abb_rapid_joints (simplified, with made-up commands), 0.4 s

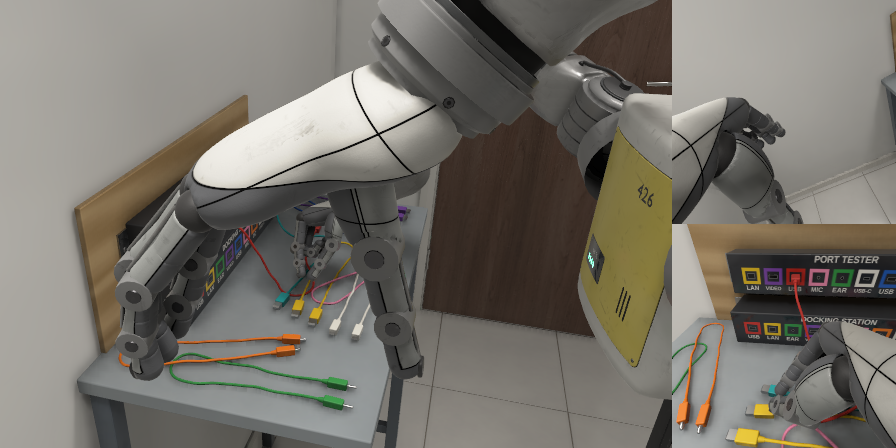R joints 101 74 -117 136 -157 47 -31, 525 -192 64, 18 53 -82, 95 -32 0, 0, tips 17 41 134, 17 60 135, 7 47 80, -11 44 71. L joints 100 109 -66 109 -77 82 -154, 463 403 396, 0 0 -100, -100 0 0, 104, tips 9 10 133, 25 -112 135, 6 -113 135, -11 -113 131. Torso joints 674. Base. Camera 423 642 585, 6 -89 -46, -100 -9 4
T_ROB_R: MoveAbsJ [100.7,74.5,-116.6,135.9,-157.2,46.7,-31.3], v10, fine, tool0;
T_ROB_R: g_MoveTo 0.0;
T_ROB_R: Set_thumb [16.9,40.8,134.2];
T_ROB_R: Set_index [17.4,60.0,135.5];
T_ROB_R: Set_middle [6.7,47.1,80.4];
T_ROB_R: Set_ring [-11.0,43.8,71.3];
T_ROB_L: MoveAbsJ [100.3,109.2,-66.1,108.8,-77.3,82.0,-153.9], v10, fine, tool0;
T_ROB_L: g_MoveTo 103.7;
T_ROB_L: Set_thumb [8.8,9.9,133.1];
T_ROB_L: Set_index [24.9,-112.5,134.8];
T_ROB_L: Set_middle [6.5,-112.6,135.3];
T_ROB_L: Set_ring [-11.4,-113.2,131.3];
Set_torso [674.0];
Set_base [0.0,0.0,0.0];

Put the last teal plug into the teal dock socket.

T_ROB_R: MoveAbsJ [91.2,76.1,-111.0,127.7,-158.9,37.3,-39.2], v150, fine, tool0;
T_ROB_R: Set_thumb [16.8,40.7,134.2];
T_ROB_R: Set_index [17.5,60.7,136.3];
T_ROB_R: Set_middle [6.6,46.7,80.2];
T_ROB_R: Set_ring [-11.0,43.8,71.4];
Set_base [-0.1,0.0,0.0];
